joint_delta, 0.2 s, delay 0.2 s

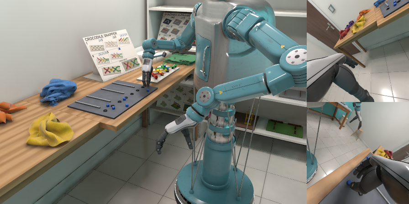R joints 13 48 -22 121 65 -69 -30, 372 -202 58, 0 0 -100, 41 91 0, 22, tips 15 29 124, 24 66 126, 7 65 125. L joints -41 75 9 124 23 -38 56, 348 400 27, 0 0 -100, -100 0 0, 96, tips 15 12 123, 21 -106 124, 4 -106 125. Torso joints 309. Base. Camera 540 1181 569, -13 -90 -41, -99 14 0

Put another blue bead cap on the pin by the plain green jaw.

R489498499488499517484501t500500500i500500500m500500500 B500500500
